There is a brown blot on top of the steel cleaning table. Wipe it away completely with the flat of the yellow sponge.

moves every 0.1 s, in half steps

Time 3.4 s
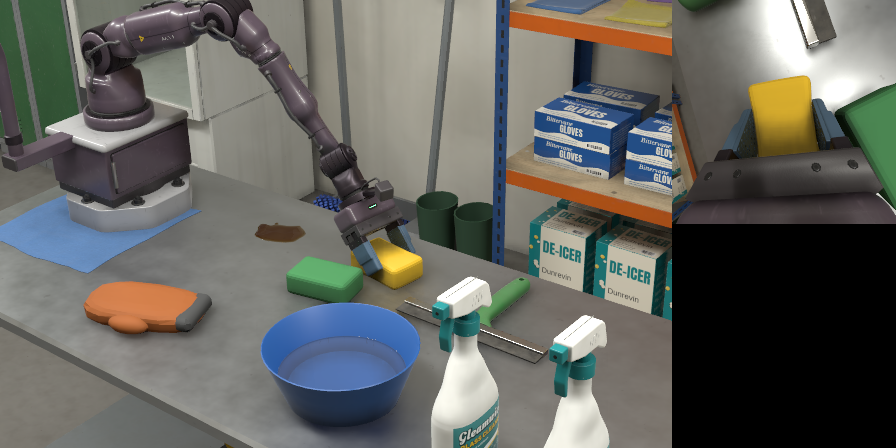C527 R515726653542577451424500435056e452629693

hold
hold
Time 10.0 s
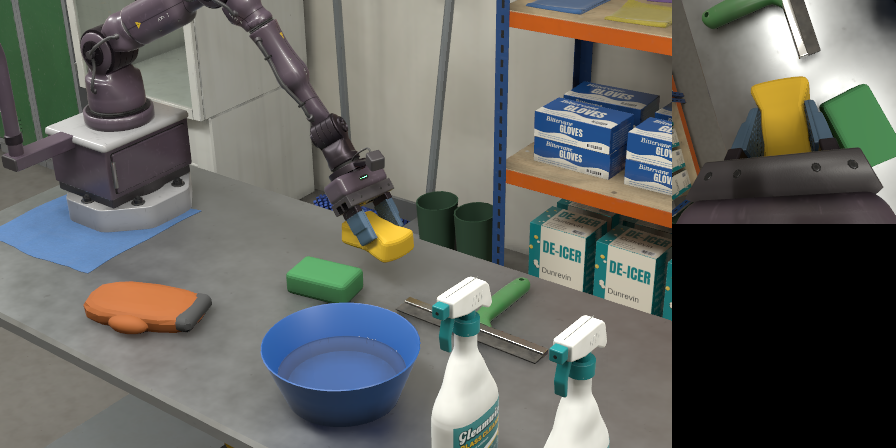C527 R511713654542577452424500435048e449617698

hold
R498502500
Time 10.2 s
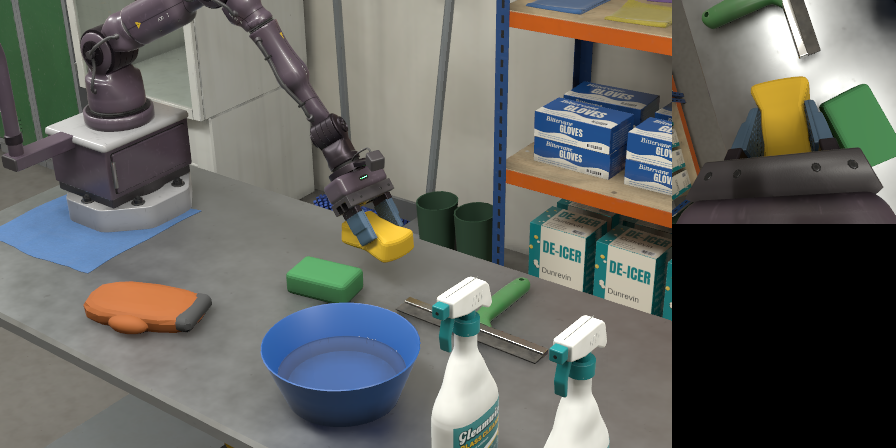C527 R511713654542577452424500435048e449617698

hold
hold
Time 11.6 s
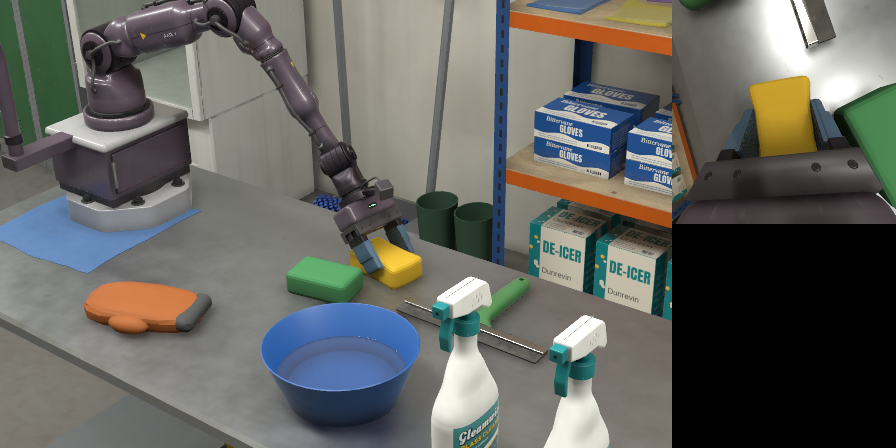C527 R514726653542577452424500435070e453628695

hold
hold
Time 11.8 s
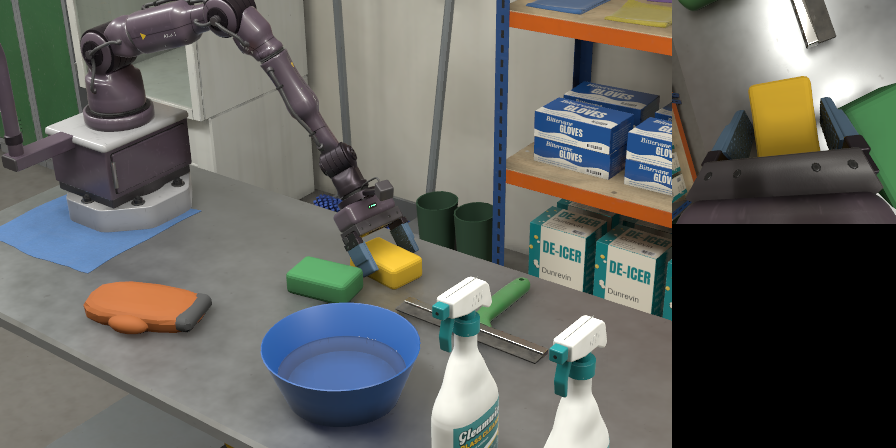C527 R514726653542577452424500435081e453628695

R500492500500500500513
R498482502
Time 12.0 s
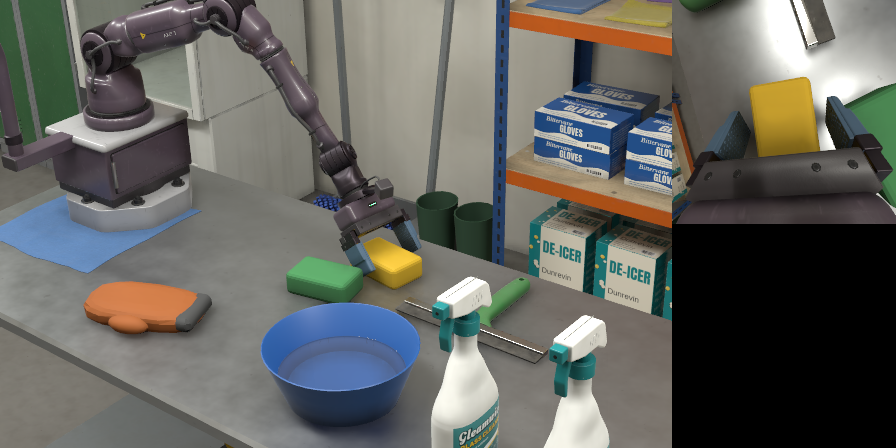C527 R514725653542577452424500435094e453628695

R494468508
R490450512
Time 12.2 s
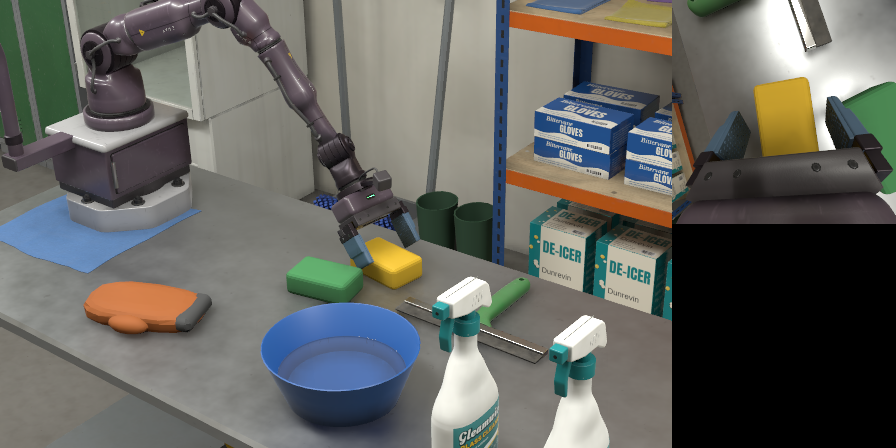C527 R514721654542577452424500435094e452625696

R485436519e477440515
R477426525
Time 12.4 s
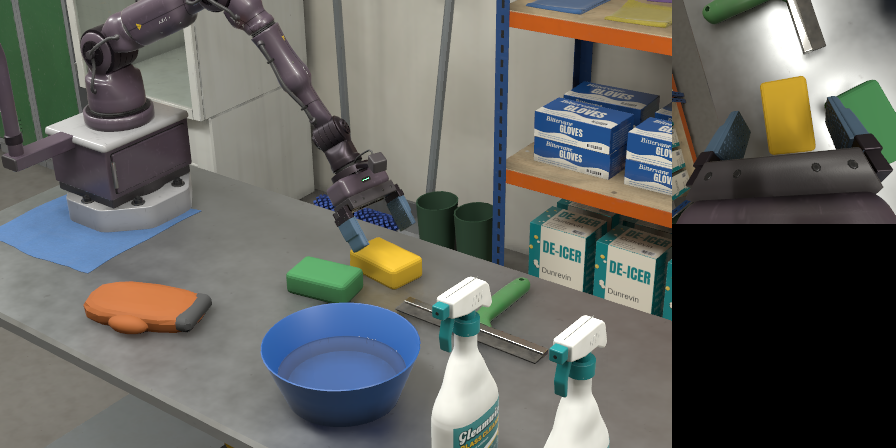C527 R512713656542577452424500435094e450618698

R475426527
R477434527
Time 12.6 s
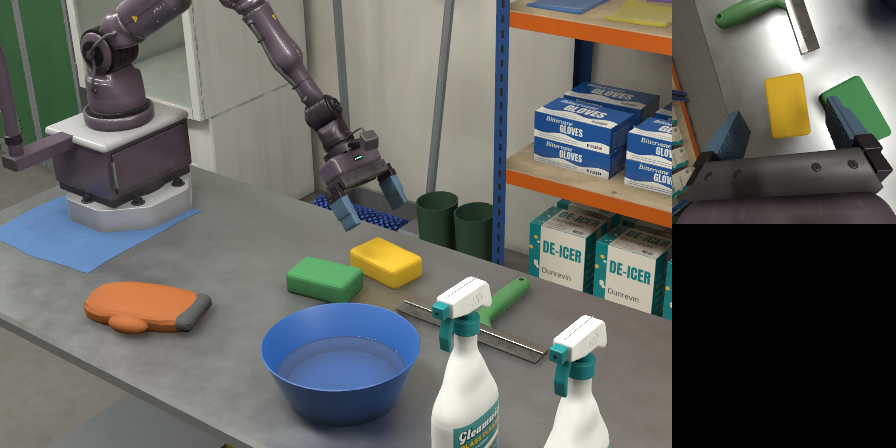C527 R509705659542577452424500435094e446611701

R481450523
R487466517
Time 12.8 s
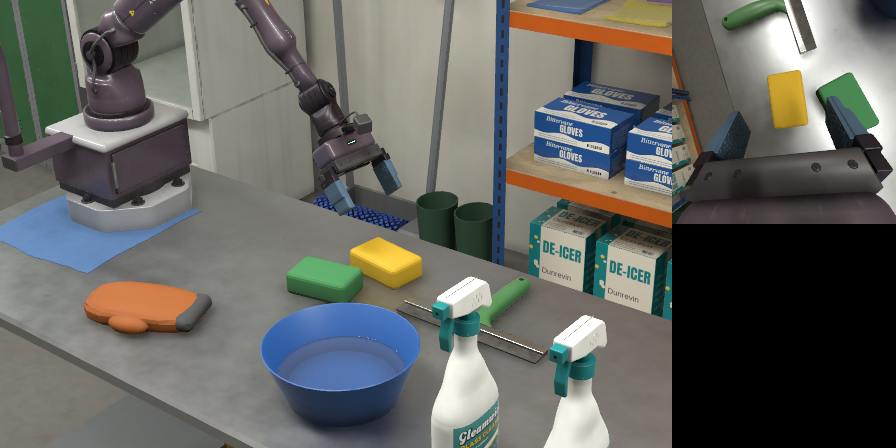C527 R507700661542577452424500435094e443605704

R492480508
hold
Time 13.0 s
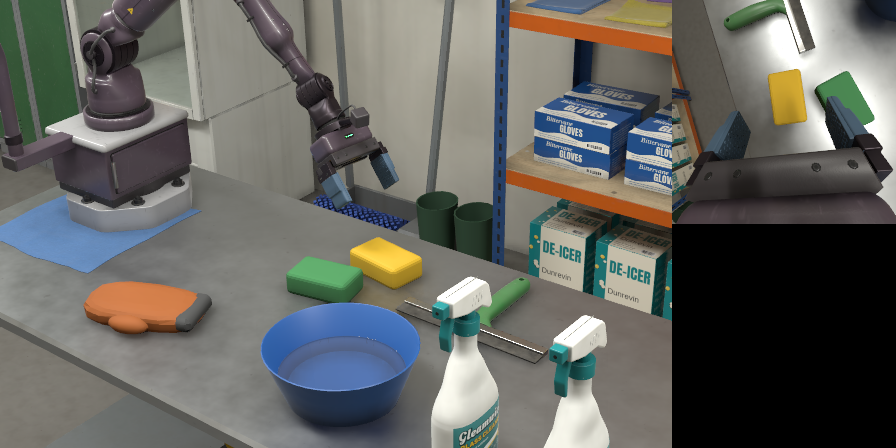C527 R506698662542577452424500435094e442603705

hold
hold
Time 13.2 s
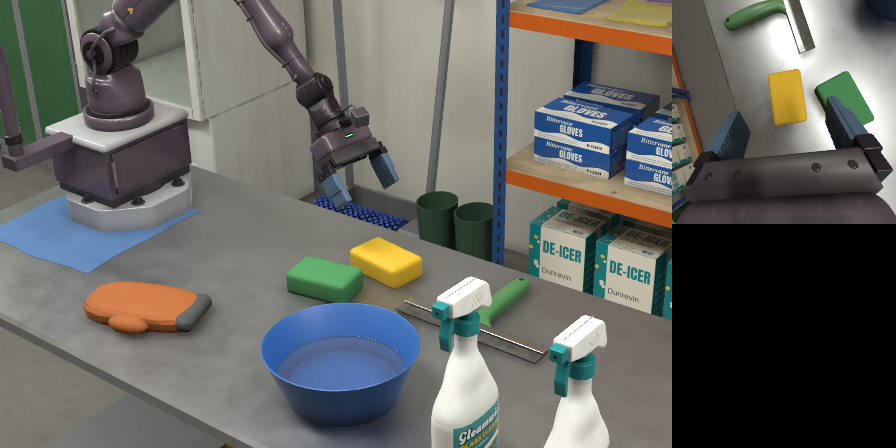C527 R506698662542577452424500435094e442603705

hold
hold
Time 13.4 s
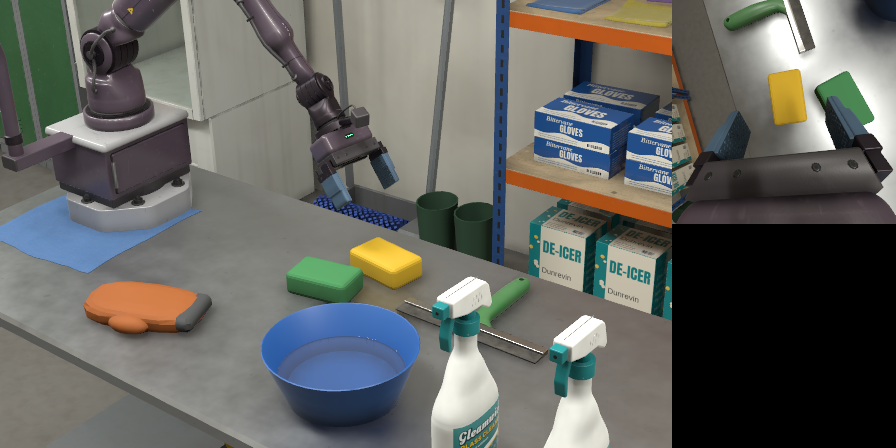C527 R506698662542577452424500435094e442603705

R502498500
hold
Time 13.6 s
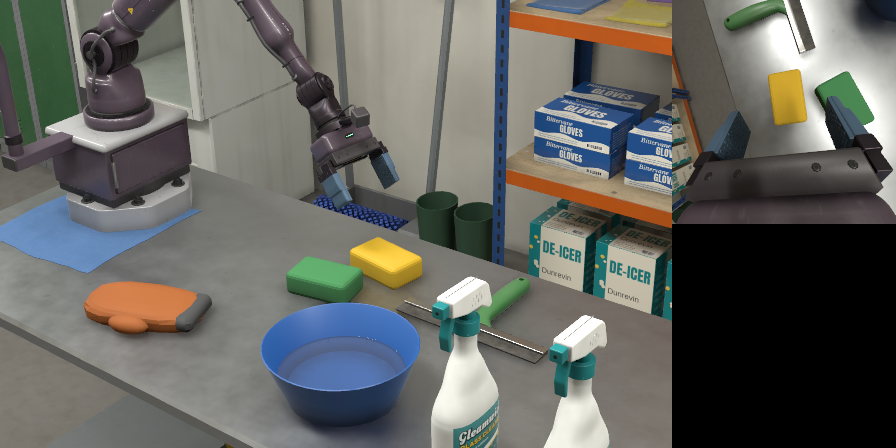C527 R506698662542577452424500435094e442603705

hold
hold
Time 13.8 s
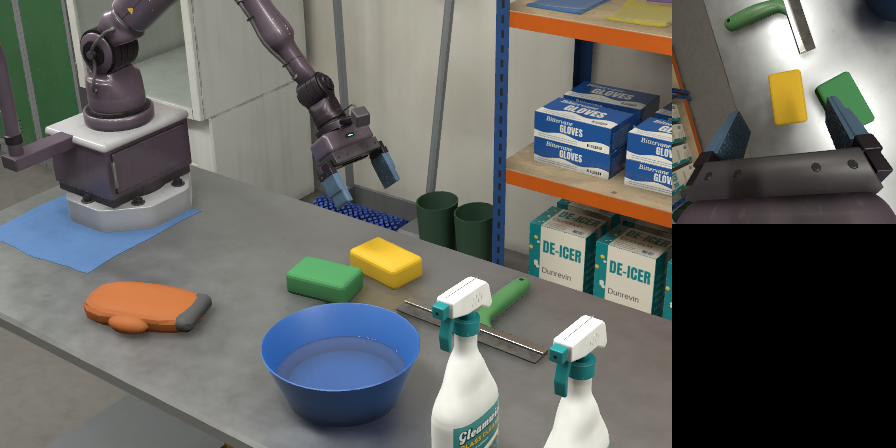C527 R506698662542577452424500435094e442603705

hold
hold
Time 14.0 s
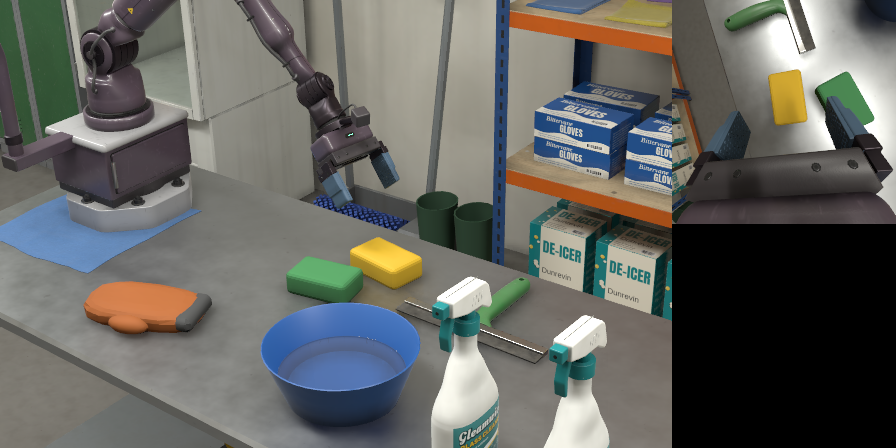C527 R506698662542577452424500435094e442603705

hold
hold
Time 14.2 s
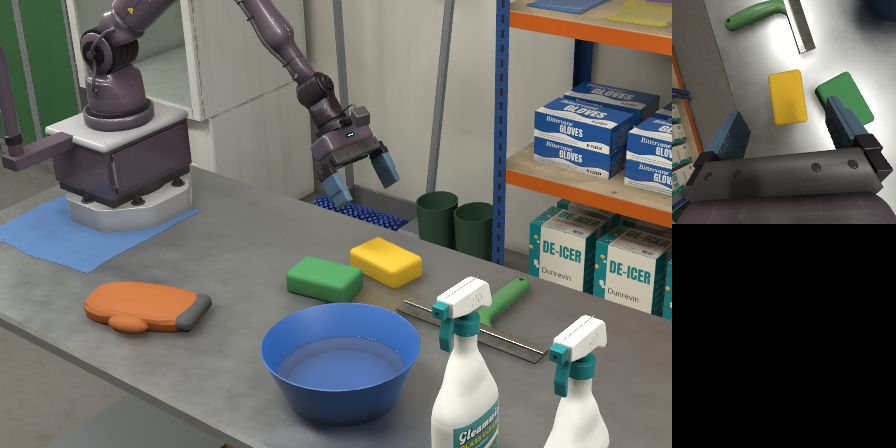C527 R506698662542577452424500435094e442603705

hold
hold
